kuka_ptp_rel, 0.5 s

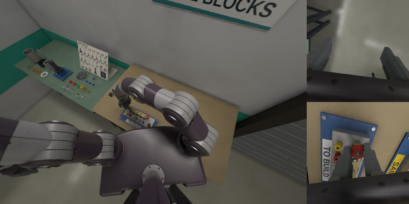R joints -47 46 42 51 0 40 148, 386 164 94, 0 1 -100, 98 -18 0, 24. L joints 91 17 -8 134 0 38 -28, 57 484 309, 0 -1 -100, -89 45 -1, 94. Torso joints 851. Base. Camera 6 -2 857, 46 -5 -89, -9 -100 0

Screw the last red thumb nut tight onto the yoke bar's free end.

R: PTP_REL {A1 0.03, A2 0.32, A3 -0.22, A4 -0.32, A5 -0.10, A6 0.14, A7 -0.46}
R: GRIP(43.2)
L: PTP_REL {A1 -0.09, A2 0.04, A3 0.00, A4 -0.04, A5 -0.03, A6 0.00, A7 0.12}
